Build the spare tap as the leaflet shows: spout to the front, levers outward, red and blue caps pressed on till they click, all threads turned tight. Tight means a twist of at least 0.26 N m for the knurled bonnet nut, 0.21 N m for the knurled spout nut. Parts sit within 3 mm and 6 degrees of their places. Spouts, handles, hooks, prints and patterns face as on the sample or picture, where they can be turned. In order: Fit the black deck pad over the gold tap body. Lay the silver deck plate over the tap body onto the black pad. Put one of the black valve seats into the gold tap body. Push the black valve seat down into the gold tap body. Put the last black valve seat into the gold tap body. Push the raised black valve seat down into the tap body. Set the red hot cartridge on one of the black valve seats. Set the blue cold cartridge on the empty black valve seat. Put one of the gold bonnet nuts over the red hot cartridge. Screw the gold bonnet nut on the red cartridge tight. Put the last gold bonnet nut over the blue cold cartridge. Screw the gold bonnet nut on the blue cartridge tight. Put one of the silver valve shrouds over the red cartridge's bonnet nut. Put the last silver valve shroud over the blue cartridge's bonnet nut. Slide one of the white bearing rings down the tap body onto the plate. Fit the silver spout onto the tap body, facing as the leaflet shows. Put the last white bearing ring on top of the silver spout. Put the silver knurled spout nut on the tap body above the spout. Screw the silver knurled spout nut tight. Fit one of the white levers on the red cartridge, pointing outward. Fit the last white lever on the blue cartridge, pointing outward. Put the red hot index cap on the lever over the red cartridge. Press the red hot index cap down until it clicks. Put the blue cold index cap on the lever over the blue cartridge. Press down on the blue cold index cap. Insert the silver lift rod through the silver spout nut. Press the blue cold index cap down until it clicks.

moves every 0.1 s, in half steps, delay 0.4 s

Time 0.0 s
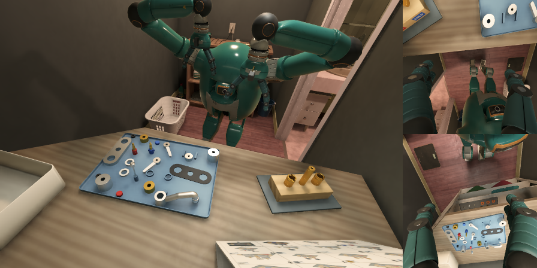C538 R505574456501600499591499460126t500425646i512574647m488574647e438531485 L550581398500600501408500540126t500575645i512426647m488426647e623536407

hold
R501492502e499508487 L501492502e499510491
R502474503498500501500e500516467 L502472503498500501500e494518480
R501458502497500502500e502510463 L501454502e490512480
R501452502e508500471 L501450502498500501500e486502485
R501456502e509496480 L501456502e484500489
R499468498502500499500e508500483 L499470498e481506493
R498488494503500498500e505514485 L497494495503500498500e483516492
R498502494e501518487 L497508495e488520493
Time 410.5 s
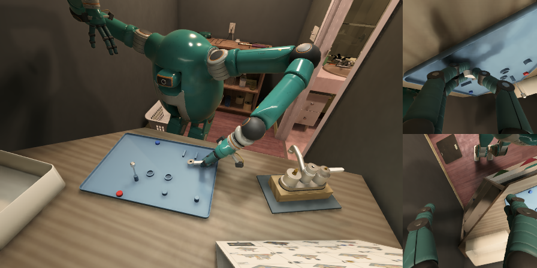C538 R397563468501600499583498444126t500425646i512574647m488574647e355535522 L516633367444582512444474422005t500513646i512492646m488489647e592543405

Li500488500
Li500489501
Li500490502m500498500
Li500490502
L501500502i500489502
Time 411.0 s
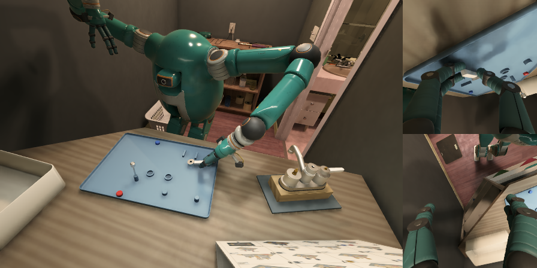C538 R397562468501600499583498444126t500425646i512574647m488574647e355535522 L516633367444582512444473422025t500523646i512483646m488479647e592543405

L501490502i500489502
L501480502i500489502
L495474503498500489500i500496501
L489474502497498476500i500504500
L483480504494496468500i500506499
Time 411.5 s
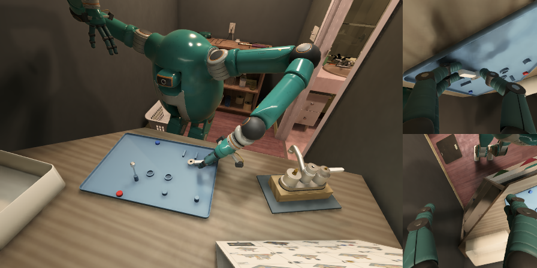C538 R397563468501600499583498444126t500425646i512574647m488574647e355535522 L515632367444582512444473422035t500527645i512477645m488474647e592543405

L477486505493496467500i500506499
L474490505494496468500
L472494504494496468500
L470496505494494468500
L472496504494494468500e455516448
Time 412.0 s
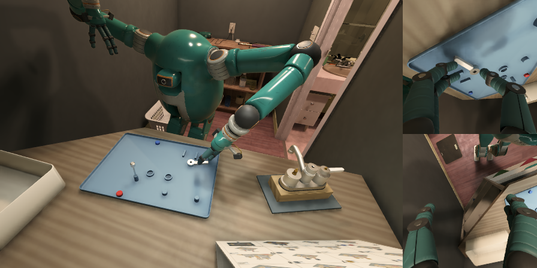C538 R397562468501600499583498444126t500425646i512574647m488574647e355535522 L514627368457590510441480422038t500527645i512471647m488474647e591542405

L473494506494496468500
L474494505495496470500
L484500505497496481500
hold
hold
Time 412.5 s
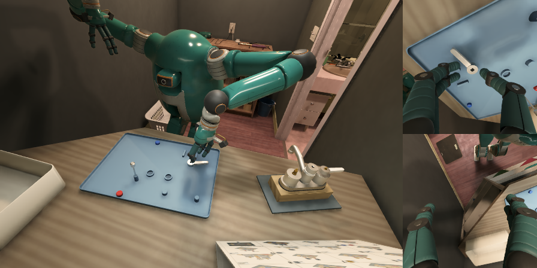C538 R397562468501600499583498444126t500425646i512574647m488574647e355535522 L507625369486599503440494420036t500527645i512474646m488474647e583546394

hold
hold
hold
Lt500502501i500498501m500498501
Lt500514504i500486503m500486503
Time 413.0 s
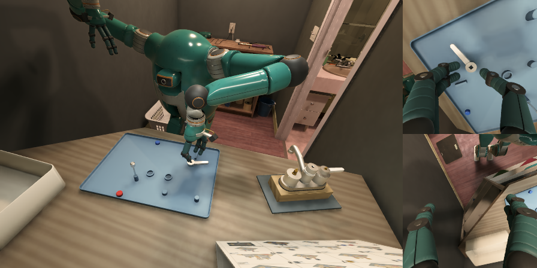C538 R397563468501600499583498444126t500425646i512574647m488574647e355535522 L504624370500600500441500419036t500527645i512474646m488474647e575548387

Lt500530504i500469503m500474503
Lt500541500i500463501m500460500
Li500466497m500464497
Lt500518496i500479496
Lt500510497
Lm500497499
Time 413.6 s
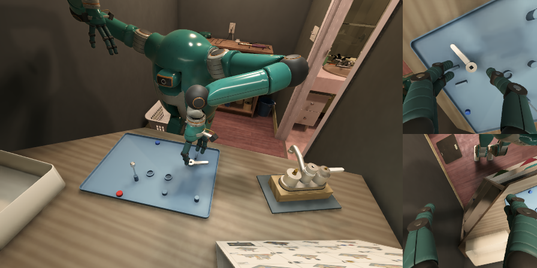C538 R397563468501600499583498444126t500425646i512574647m488574647e356535522 L504624370500600500441500419075t500547650i512454650m488456650e575548387

Lt500503499
L500500500500502500500t500497500i500503500m500502500
L500498500500514500500t500488500i500511500m500511500
L500496500500528500500t500488500i500512500m500511500
L500496500500536500500t500490499i500511499m500510499
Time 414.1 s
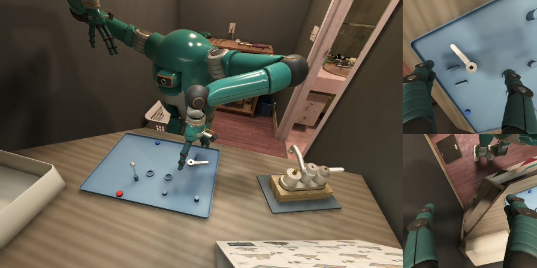C538 R397563468501600499583498444126t500425646i512574647m488574647e356535522 L504624370500600500441500419126t500575646i512427647m488426647e575548387

L500496500500538500500t500493499i500511499m500510499
L500494500500538500500t500494500i500512500m500511500
L500494500500538500500t500494500i500513500m500512500
L500496500500538500500t500494500i500513496m500512499
L500496500500538500500t500493500i500513491m500512495
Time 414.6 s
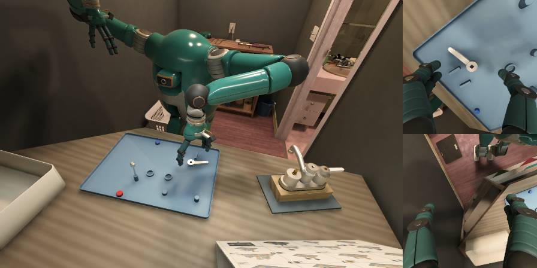C538 R397563468501600499583498444126t500425646i512574647m488574647e356535522 L504624370500600500425500433104t500562645i512441646m488439647e576548387

L497494499500538500500t500492500i500514485m500512489
L497494499500538500500t500491499i500511488m500513485
L498498501500538500500t500491495i500509493m500511489
L497498502499538498500t500490491i500503498m500505494
L497500502499538498500t500490488i500503499m500503498
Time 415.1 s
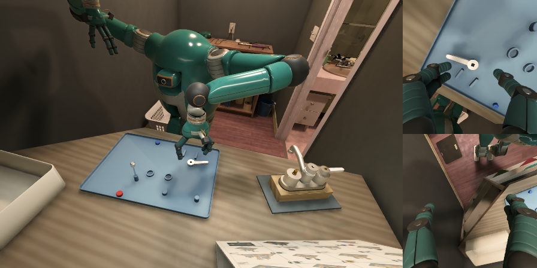C538 R397563468501600499583498444126t500425646i512574647m488574647e356535522 L504622370500600500407500464075t500552645i512462640m488458644e576548387

L497502502500538500500t500488489i500502500m500503500
L497504502500538500500t500490493m500503500
L498504501500538500500t500497501i500502500m500501500e494498499
L498504501500536500500t500506504i500501500m500501500
L497504499500536500500t500501499
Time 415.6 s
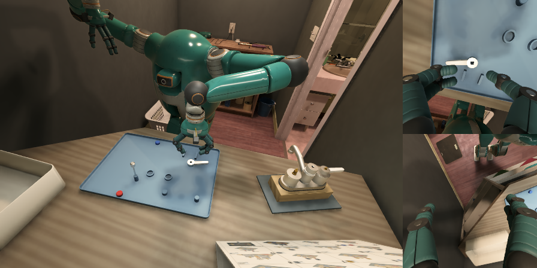C538 R397563468501600499583498444126t500425646i512574647m488574647e356535522 L504622370500600500400500500047t500536635i512472631m488471631e575548387

L498504501500538500500t500498496
L500504500500538500500t500496496
L500504500500538500500
L497506499499538498500t500497500
L497506499499538498500t500498500
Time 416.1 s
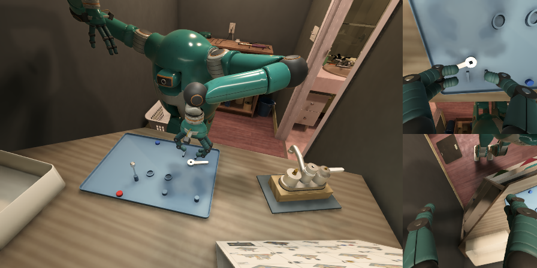C538 R397563468501600499583498444126t500425646i512574647m488574647e355535522 L503623370500600500406500535042t500532632i512474631m488473631e575548386

L498504501500538500500
L500504500500538500500
L500504500500538500500
L498504501502536499500
L498506501502536499500e498498497
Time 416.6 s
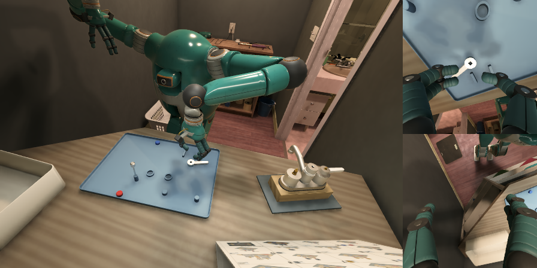C538 R397563468501600499583498444126t500425646i512574647m488574647e355535522 L502624370500600500425500566037t500528630i512474631m488473631e574549386

L500506500500538500500
L500504500500538500500
L501506502500538500500
L500504500500538500500
L500506500500532500500
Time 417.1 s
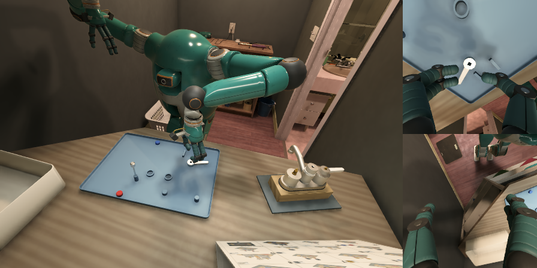C538 R397562468501600499583498444126t500425646i512574647m488574647e356535522 L502625370500600500453500588037t500528629i512474631m488473631e574550385

L500508500500524500500
L500504500500514500500
hold
L500500500
hold
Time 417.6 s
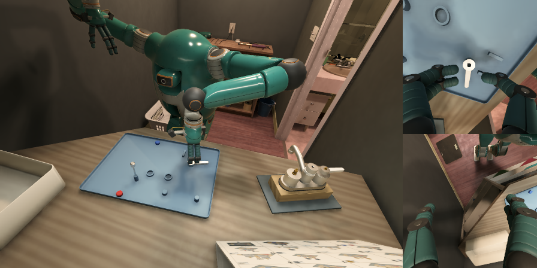C538 R397563468501600499583498444126t500425646i512574647m488574647e356535522 L502627371500600501484499599037t500528629i512474631m488473631e574550385

hold
L499514498
L499530498
L501538497499500498500
L501538497e493506493
L500532500
L500522500
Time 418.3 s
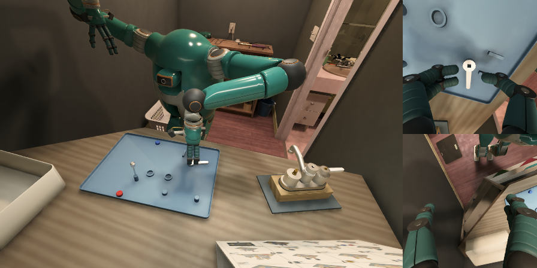C538 R397562468501600499583498444126t500425646i512574647m488574647e356535522 L502628370500600501488499599037t500528629i512474631m488473631e574551385

L500512500
hold
hold
Lt500496500i500504500m500504500
Lt500495500i500505500m500505500
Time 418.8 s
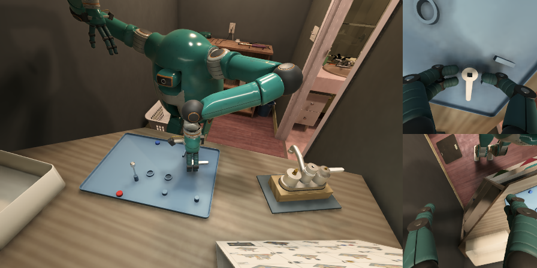C538 R397563468501600499583498444126t500425646i512574647m488574647e356535522 L502637370501600500488500599037t500528629i512474631m488473631e572554383

Li500505500m500505500
Lt500497500i500505500m500505500
Lt500498500i500505500m500505500
Lt500498500i500505500m500505500
Lt500497500i500505500m500505500
Lt500501500i500501500m500505500
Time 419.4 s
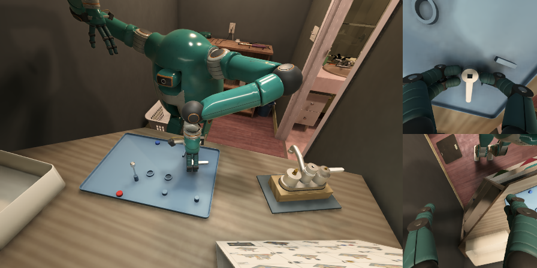C538 R397563468501600499583498444126t500425646i512574647m488574647e356535522 L502638370501600500488500599029t500524630i512478631m488478631e571554383

Lt500500499m500501500
Lt500494496i500505497m500504497
Lt500487493i500510495m500508495
Lt500488494
Lt500488495i500511495m500509495
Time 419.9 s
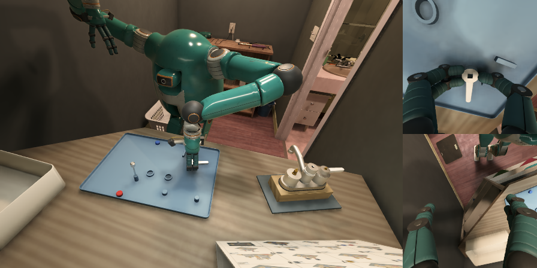C538 R397563468501600499583498444126t500425646i512574647m488574647e356535522 L502638370501600500488500599022t500522630i512483631m488484631e571554383

L500496500
L500490500
L500480500m500510495
L500474500
L501474502
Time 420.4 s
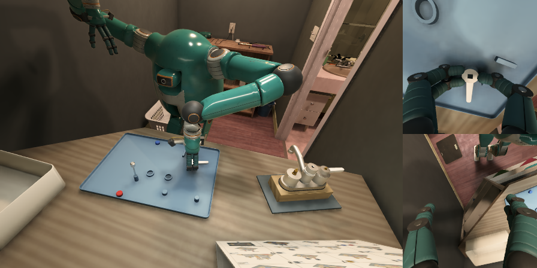C538 R397563468501600499583498444126t500425646i512574647m488574647e356535522 L502638370501600500488500599020t500521629i512484631m488484630e571554383

L501480502
hold
hold
L500500500
hold
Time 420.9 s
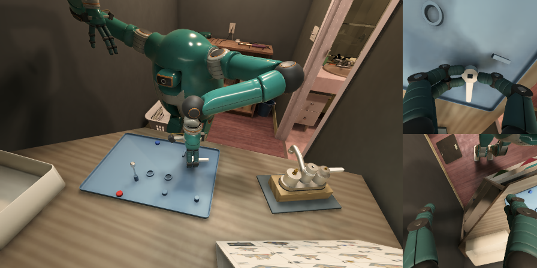C538 R397562468501600499583498444126t500425646i512574647m488574647e356535522 L502633370501600500488500599020t500521629i512483631m488484631e573552384

hold
L503482498500486500500
L511466495500470500500
L522466493500462500500
L528472492501462502500
L533476488501462502500
